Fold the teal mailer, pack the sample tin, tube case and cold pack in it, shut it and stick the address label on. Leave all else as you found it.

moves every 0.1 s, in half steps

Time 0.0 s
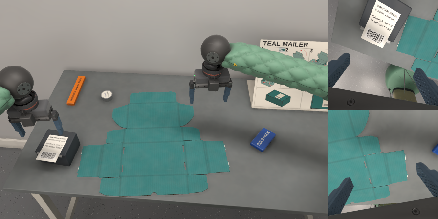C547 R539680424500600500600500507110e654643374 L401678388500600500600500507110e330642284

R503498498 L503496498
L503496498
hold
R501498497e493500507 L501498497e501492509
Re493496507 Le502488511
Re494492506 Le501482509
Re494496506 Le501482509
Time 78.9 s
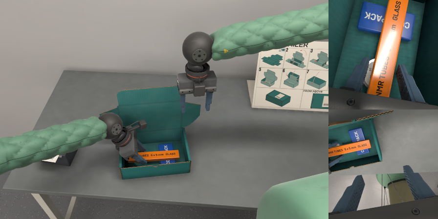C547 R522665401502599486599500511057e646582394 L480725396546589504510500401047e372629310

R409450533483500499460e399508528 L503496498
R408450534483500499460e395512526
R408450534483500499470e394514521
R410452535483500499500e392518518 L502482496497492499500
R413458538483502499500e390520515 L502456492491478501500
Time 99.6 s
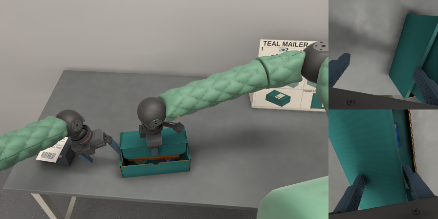C547 R490706395498598519509519402066e612623404 L445719393537593504592462509110e362624289

R503514491507500500500
R504514488496500501512
R505512485486500500500
R503512483480500499508
R504514481479500497500
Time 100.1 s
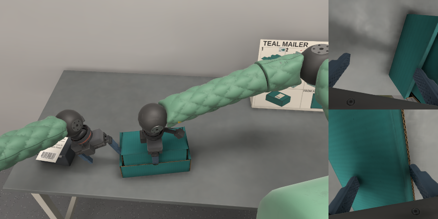C547 R490710392498599516509516402088e612626404 L445719393537593504592462509110e362624289

R503514483479500497505
R503514483482500498500
R505516485484500498500
R504514488487500499500
R503512493490500499500 L499508496
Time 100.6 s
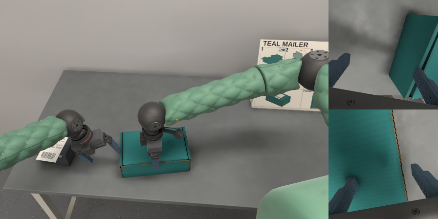C547 R490713389500600503510503401093e613631404 L445719393537593504592462509110e362624289

R502508496 L497488495
R502502496496498501503 L490464495500502507500
R502482496499486503500e496514498 L477442494503506508500e497476492
R505462497501472504500e508480502 L467436490505512508500
R514454500504464507500 L466450489510522512500
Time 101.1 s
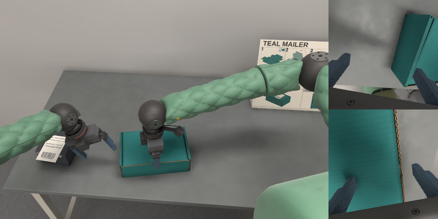C547 R490712389499600502516502401096e614630404 L441712392534594504594466506110e360620285

R524454504504464507514 L469468489514528515500
R533466507504464507500 L471478493514532515500
R541478511504464507500 L470484491514532515500
R548488514505464508500 L467486490514532515500
R548494511505464508500 L467486490515532516500
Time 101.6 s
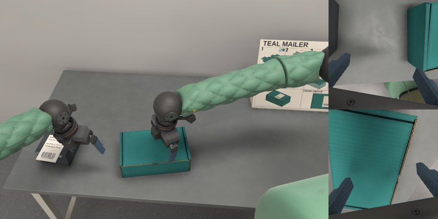C547 R499703392490599505550509414110e628624403 L431705389523597509595480474110e358618278

R547498510504466507500 L467486490514530515500e497496485
R546502508506466506500 L468486488514530515500e496496483
R548502511506466506500 L466488489516532513500e497498481
R550502510504464507500 L466490489516532513500e496502479
R548502511505464508500 L467490490514532515500e496502479
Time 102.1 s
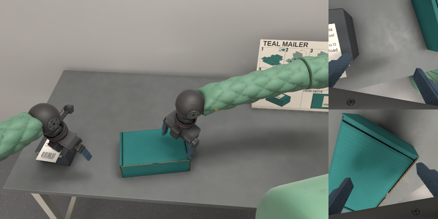C547 R511704395483598506574517435110e644623399 L422702387514597517584497447110e356617269

R549502509505464508500 L467488490515532516500e495500474
R549504509506466506500 L469490489516530513500e496504476
R548502511506466506500 L469488489516530513460e497504473
R547502510504464507500 L466488489514532515460e497504473
R547502510505464508500 L467488490515532516460e497502471
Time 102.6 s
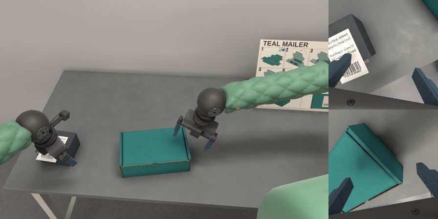C547 R523705398475597504590524463110e660624394 L413700385508596527565516426095e355617258

R547502510505464508500 L470486491516532513460
R549504509506466506500 L469488489516530513460
R547506510506466506500 L469488489516530513462
R544510509504466507500e539502479 L469488489514532515500
R533518507504466507500 L467488490514532515500
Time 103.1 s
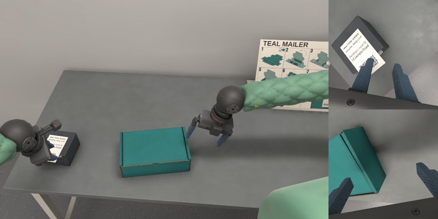C547 R535707401468595499595532494110e675624387 L404697382506592539538534414032e354618246

R521522503504470507500 L468490492516530513500
R511518502503480505500 L467492490517532515500
L470490491517532515500
R501498497 L468492492514532515500
R502498496 L471498495514532515500
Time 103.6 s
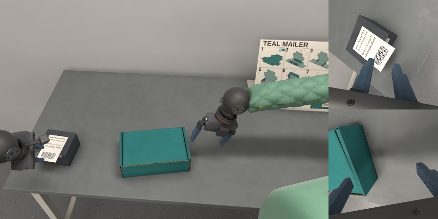C547 R538711402465594497593535509110e678626385 L395696380507587550507549413032e354619235

L478508503516532513500
L488514508516528513500
L494510506510518508500
hold
hold
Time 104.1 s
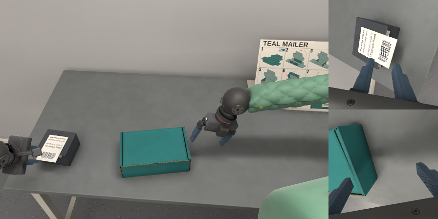C547 R538711402465594497593535509110e678626385 L391699382510582556486557419032e354620232

hold
hold
hold
L504496499
hold
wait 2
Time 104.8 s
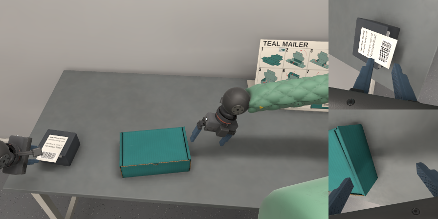C547 R538711402465594497593535509110e678626385 L392698382510582556486557419032e354620232

L506536513
L508574526501500502500
L510580529
L506556524
L505530518e499500549
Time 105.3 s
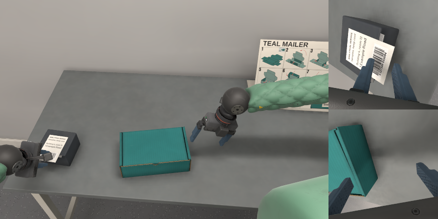C547 R538711402466594496593535509110e677626385 L393714388510582556486557419032e354622243

L506508513
L505486511
L505474511
L504466509
L503466505
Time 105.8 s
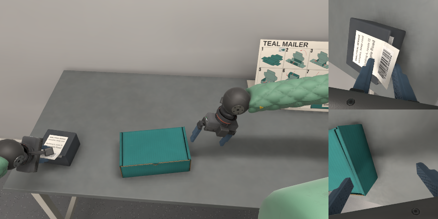C547 R538711401465594497593535509110e678626385 L393710391510582557486558419032e354621246

L504476502
hold
hold
L502496499500500500468
hold
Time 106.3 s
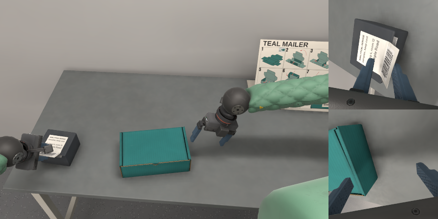C547 R538711402465594497593535509110e678626385 L394708391510582557486557419032e354620245

hold
hold
L503492501
L503478505
L504458509
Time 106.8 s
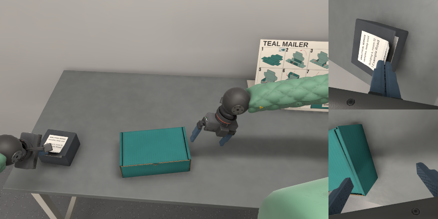C547 R538711402465594497593535509110e678626385 L393707391510582556486557419000e354620245

L505440516
L506428513
L505416511
L510416508
L546442508501498502500e503486529
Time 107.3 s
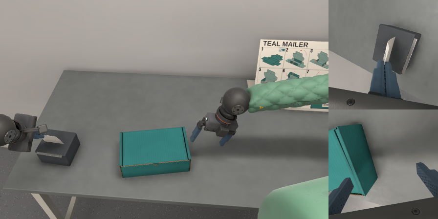C547 R538711402465594497593535509110e678626385 L395689395510582557486557419000e354618244

L588474507500494500500e502486554
L613490508500492500500
L614496506500490500500
L614496506500492500500
L613496505500492500500e513492592
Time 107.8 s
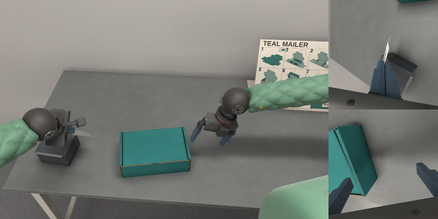C547 R538711402465594497593535509110e678626385 L423686397505582557492557418000e355616258

L613494505500492500500e514490594
L613492505500492500500e518492601
L611494506500490500500e523496604
L614492506500490500500
L613498505500492500500
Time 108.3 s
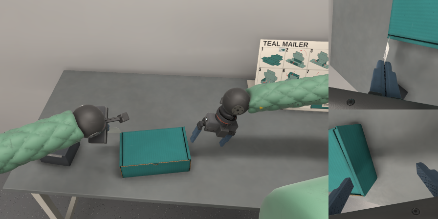C547 R538711402466594497593535509110e677626385 L453685399500582557499557418000e359614283

L614494506500492500500
L613494505500492500500e550496620
L613494505500492500500
L613494505500492500500
L609498505500492500500
